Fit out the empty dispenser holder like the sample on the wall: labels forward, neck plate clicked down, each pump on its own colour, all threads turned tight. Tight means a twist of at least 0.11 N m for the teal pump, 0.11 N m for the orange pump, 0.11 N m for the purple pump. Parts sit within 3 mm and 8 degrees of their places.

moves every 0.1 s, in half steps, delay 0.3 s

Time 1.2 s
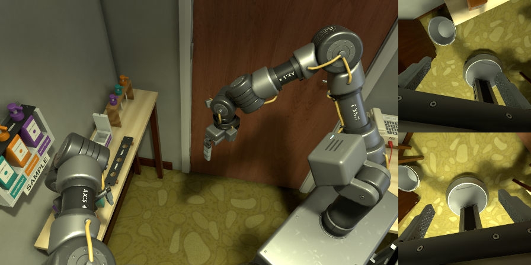C551 R524708404500600500573500568110e584607404 L433698338500600500573500569110e455625281

hold
B500500497
B501500491
B502500481
B503500472
R503500503 L502500506 B503500462
R503500503 B504500454
B505500447
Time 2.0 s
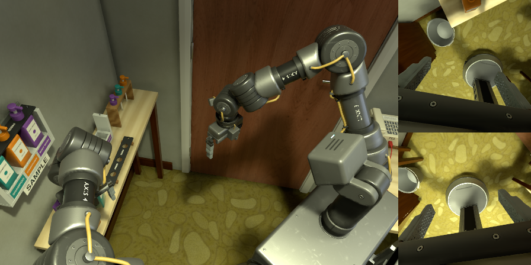C551 R527708407500600500575500566110e586607404 L433698344500600500575500566110e454626284

L503498501 B505500441
B505500435
R503500501 B506500429
B507499426
L503500501 B507499422
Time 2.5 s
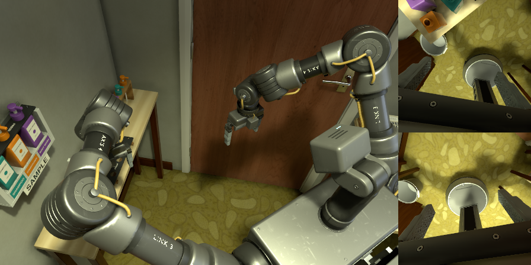C551 R546708419500600500587500550110e602607405 L442698376500600500587500550110e451625311

B507499420
B508499420
L502498499 B508499420
B507499421
B506499423
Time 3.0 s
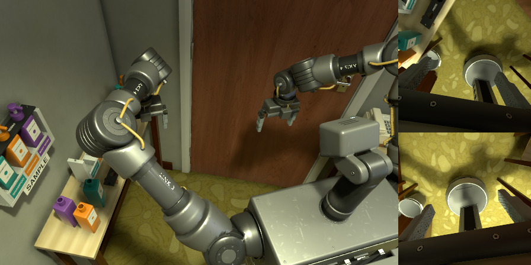C551 R577709430500600500597500522110e627607400 L466699419500600500597500523110e455625353

B506499427
B506499431
B506500437
L497500499 B505500445
R497500499 B505500451
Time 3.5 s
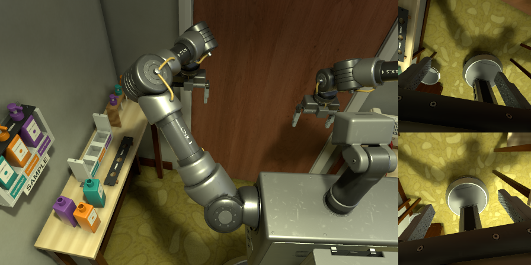C551 R611709431500600500600500493110e649607388 L501698453500600500600500493110e471625394

B504500457
B503500467
B502500476
R497498499 L497500499 B501500485
R496498501 L495500497 B501500494
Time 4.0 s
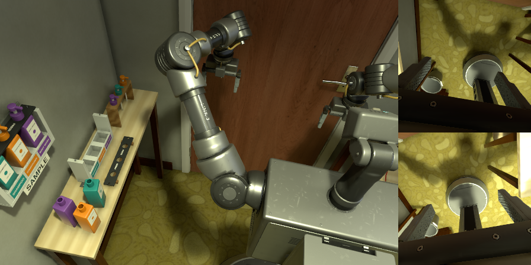C551 R632709427500600500597500474110e662607376 L528698470500600500597500475110e489625418

B506500502
B517500509
B529500516
B540501523
R501506510 L501506510 B549501527
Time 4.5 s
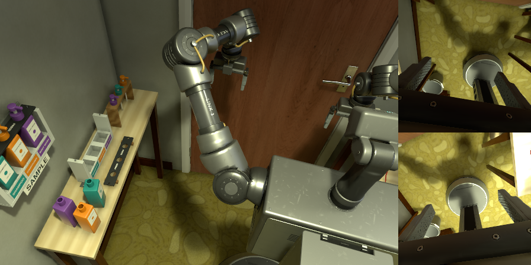C551 R635708427500600500596500471110e665607374 L533698472500600500596500471110e494625424

B556501529
B561502532
B564502535
L498500501 B565502533
B562502531
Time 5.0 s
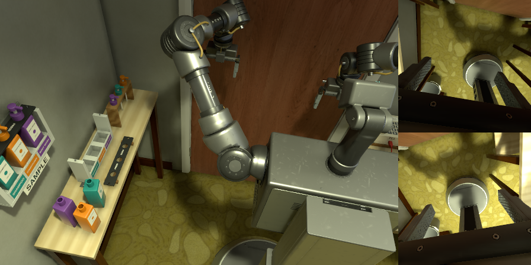C551 R632709456500600500598500480110e667607402 L526698492500600500598500480110e492626438

B558502530
B551501526
B542501521
B533501517
L503496497 B521501511
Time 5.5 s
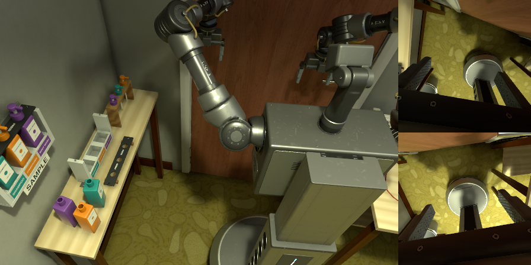C551 R623709494500600500600500492110e664608445 L513699517500600500600500492110e486626459

B509500504
R502496493
hold
hold
hold
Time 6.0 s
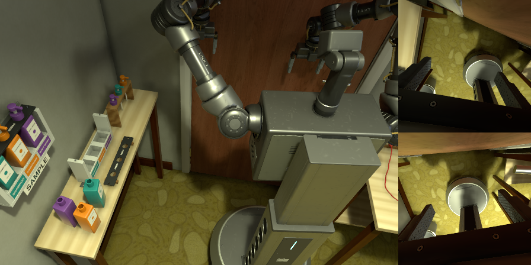C551 R619709508500600500600500497110e661608464 L508699526500600500600500497110e483625468

hold
L480508475500498500500e479494473
L461512443500496500500e459488444
L446516421500494500500e450484421
L437520413500494500460e444492415
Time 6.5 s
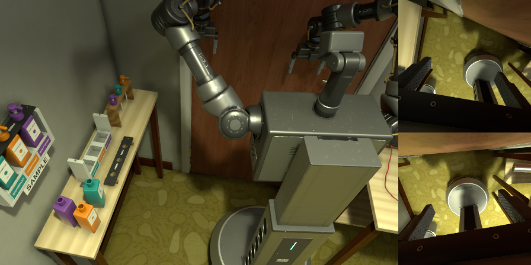C551 R619709507500600500600500497110e661607464 L508699525500600500600500497110e483625468

L435522412500492500460e440502410
L435524412500492500460e443508411
L435522412498494501460e452508408
L436522411498494501460e461506408
L436522409498492501468e472502404
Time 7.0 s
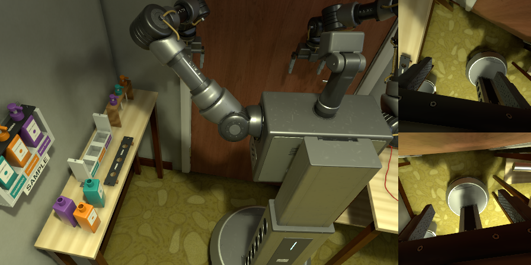C551 R619708507500600500600500497110e661607464 L493704504500600500600500503100e470624448

L435520412500492500500e476506403
L435522412500494500500e480510404
L434522410499494503500e487512406
L435522412499492503500e490516409
L435520412498492501500e505504410
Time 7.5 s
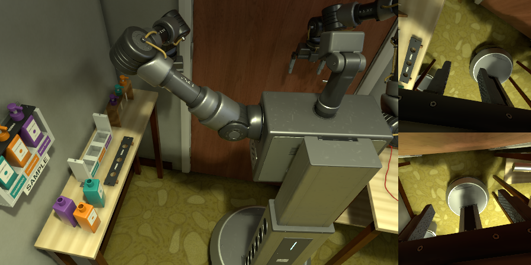C551 R619708507500600500600500497110e661607464 L476710480501600501600499509047e460626423

L434520410498492501500e512502412
L432520410499492503500e511508415
L435520412499492503500
L432520410499492503500
L432520410499494503500
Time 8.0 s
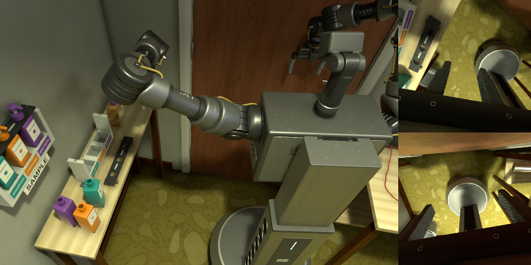C551 R619709507500600500600500497110e661608464 L459716456501600500599499516047e458629398

L432520410499494503500
L434520410498492501500
L432520410498492501500
L433520412501492502500e513520454
L432520410501492502500e510524457
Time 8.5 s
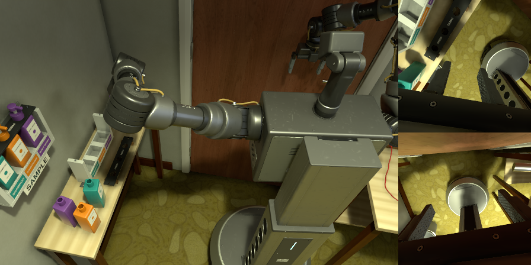C551 R619708507500600500600500497110e661607464 L442723433501600500598499522047e462634379

L431520408499492503500
L431520408499492503500
L433520412499492503500
L435518413499494503500
L443514426499494503500
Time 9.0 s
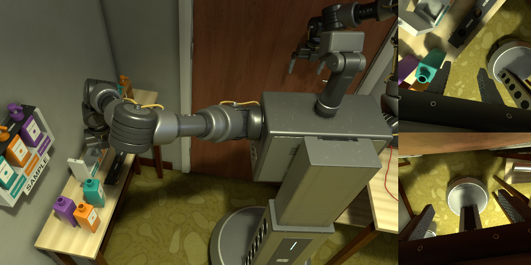C551 R619708507500600500600500497110e661607464 L425729409501600500596499528047e465639367

L454512441
L473506467
L490500488498498501500
L499496498
hold
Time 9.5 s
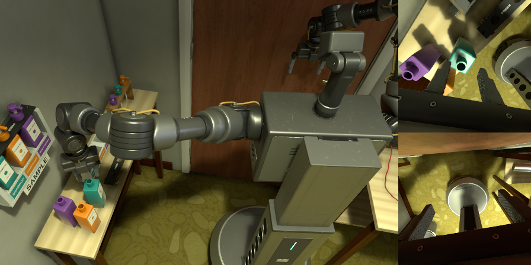C551 R619708507500600500600500497110e661607464 L411734390500600500594499533047e464643364

L500498500
hold
L500512500
L504536501
L504548501
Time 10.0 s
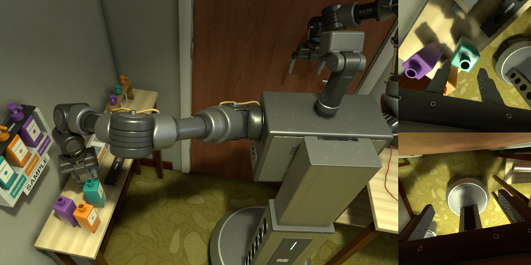C551 R619708507500600500600500497110e661607464 L410733389500600500594500534047e464643365

L502542499
L499526498501500502500
hold
L503500501
hold
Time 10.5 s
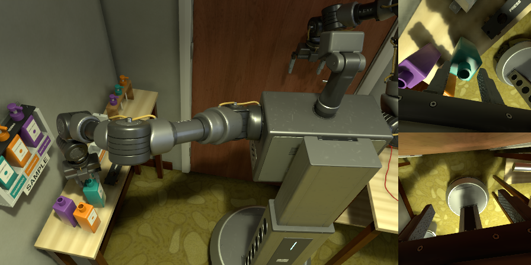C551 R619708507500600500600500497110e661607464 L411742389500600500594500534047e462648364

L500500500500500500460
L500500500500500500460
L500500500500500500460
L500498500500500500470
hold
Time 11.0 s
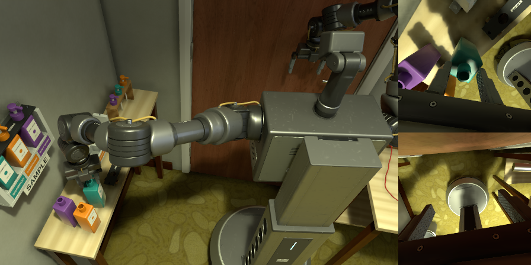C551 R619708507500600500600500497110e661607464 L411743389499600500594501534037e462649363

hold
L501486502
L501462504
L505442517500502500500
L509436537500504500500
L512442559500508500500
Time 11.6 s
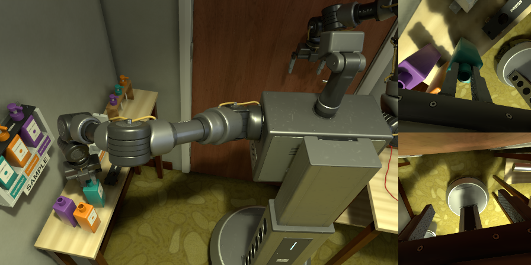C551 R619708507500600500600500497110e661607464 L411742390500600500594501534022e462648363

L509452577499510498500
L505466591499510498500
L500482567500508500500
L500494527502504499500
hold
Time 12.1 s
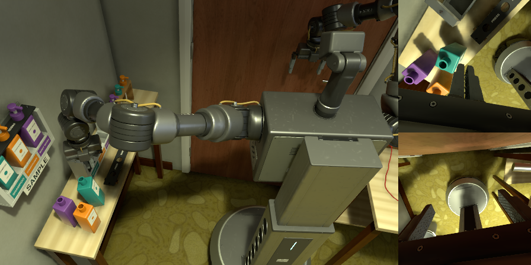C551 R619708507500600500600500497110e661607464 L413727401499600500596501529000e463639369

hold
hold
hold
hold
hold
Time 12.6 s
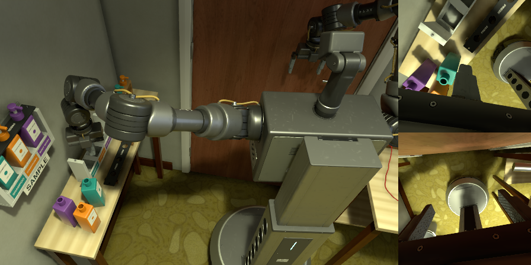C551 R619708506500600500600500497110e661607464 L413725409500600500597500525000e461638374

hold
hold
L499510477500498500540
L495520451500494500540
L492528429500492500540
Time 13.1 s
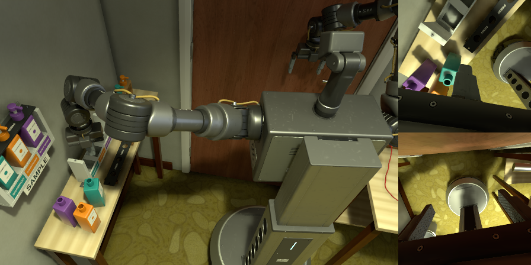C551 R619708507500600500600500497110e661607464 L413725410500600500597500525000e461638374

L492532421500490500540
L493528431500492500534
L495522449498494501500
L498512473498496501500
hold
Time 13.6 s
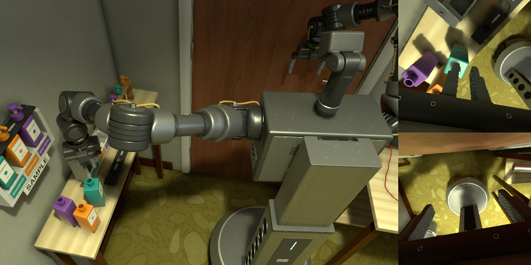C551 R619708507500600500600500497110e661607464 L411731397500600500595500531026e463641367

L499498498
hold
L502504499
L503524501
L503544503
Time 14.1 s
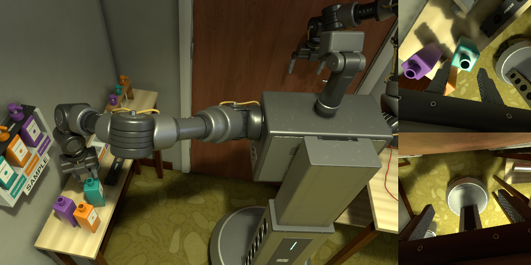C551 R619708507500600500600500497110e661607464 L411734390500600500594500533046e464643365

L501546502
L500534500
L500518500
hold
hold
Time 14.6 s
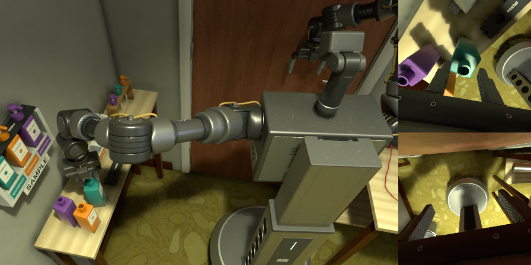C551 R619708507500600500600500497110e661607464 L411741390500600500594500533046e462647364

L502498499500500500460
L500500500500500500460
L500500500500500500460
L500500500500500500460
L500498500500500500471
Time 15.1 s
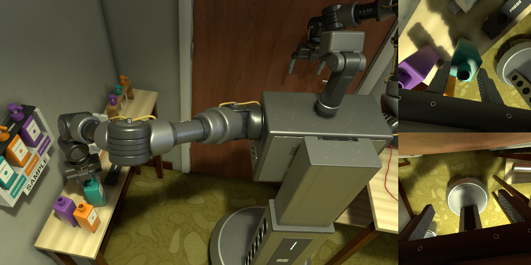C551 R619708507500600500600500497110e661607464 L411743390500600500594500533046e462648363

hold
L502494499
L503474503
L503450510500502500500
L506438525500504500500
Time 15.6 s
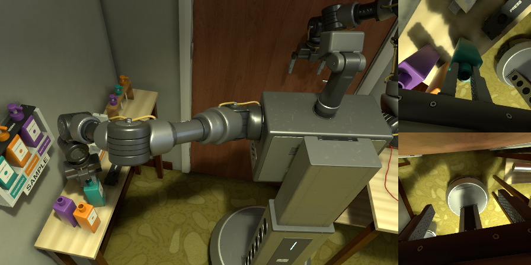C551 R619708507500600500600500497110e661607464 L411743390500600500594500533022e462648364

L510438545500506500500
L511446568500510500500
L507456584500514500500
L502470592502516499500
L495480592502518499500
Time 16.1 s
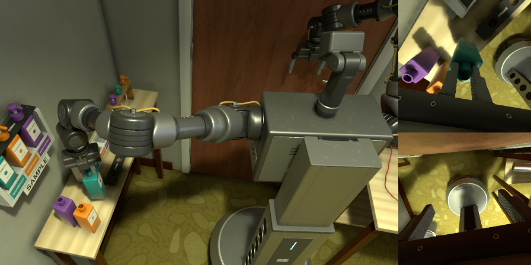C551 R619708507500600500600500497110e661607464 L412731395500600500595500531022e464641367

L480492577500516500500
L467500561500516500500
L448508541500516500500
L434512525500514500500
L434516510500510500500
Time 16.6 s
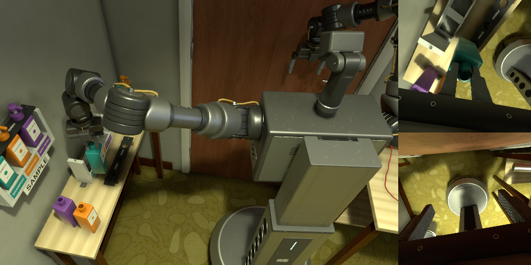C551 R619708507500600500600500497110e661607464 L411724417500600500599500517022e459637380

L446514500501508502500
L467508496501506502500
hold
hold
hold
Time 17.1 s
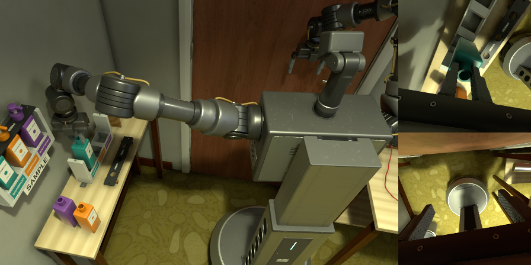C551 R619708507500600500600500497110e661607464 L396727424501600500600499506022e451642396

hold
hold
L501510504
L502520506
L501534504
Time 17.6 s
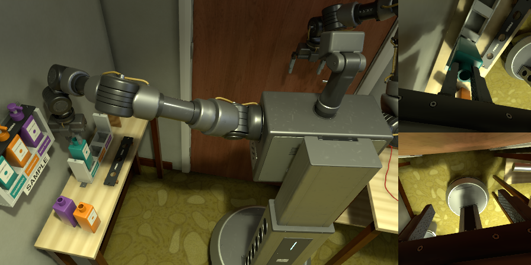C551 R619708507500600500600500497110e661607464 L395727423500600500600500505022e450642397

L498540501
L500544500
L500540500
L500528500
L500516500
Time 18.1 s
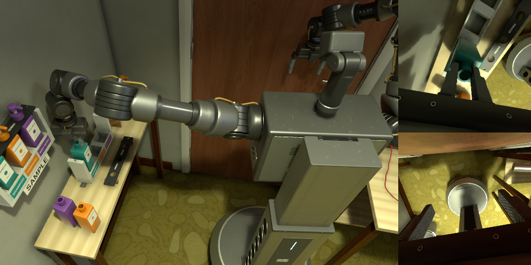C551 R619708507500600500600500497110e661607464 L395734424500600500600500505022e449646396

L502506499
hold
hold
hold
L501504502500500500514
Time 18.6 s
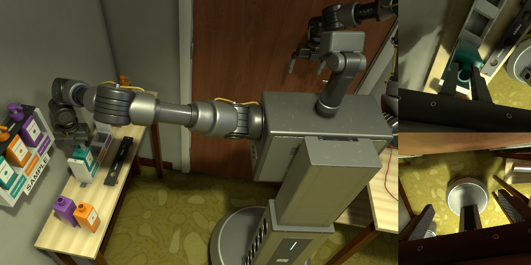C551 R619708507500600500600500497110e661607464 L395740424500600500600500505022e447650395

hold
hold
hold
L501482497500500500511
L501452497
